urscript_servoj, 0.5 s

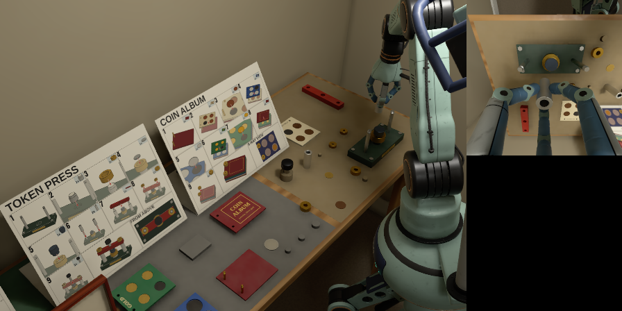R joints 86 15 113 13 52 -116, 29 -430 164, 1 0 -100, 92 39 1, 18, tips 0 -17 145, 15 9 145, -15 8 145. Torso joints 230. Base. Camera 343 1015 1132, 8 -76 -65, -99 -10 0
servoj([1.4937, 0.2633, 1.9662, 0.2248, 0.9082, -2.0325])
rq_move(223)
set_thumb([0.000, -0.017, 0.145])
set_index([0.015, 0.009, 0.145])
set_middle([-0.015, 0.008, 0.145])
set_torso([0.230])
set_base([0.000, 0.000, 0.0000])

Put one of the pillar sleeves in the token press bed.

servoj([1.6018, 0.3212, 1.8854, 0.2105, 0.9474, -2.1259])
rq_move(249)
set_thumb([0.000, -0.008, 0.141])
set_index([0.004, 0.003, 0.139])
set_middle([-0.005, 0.001, 0.139])
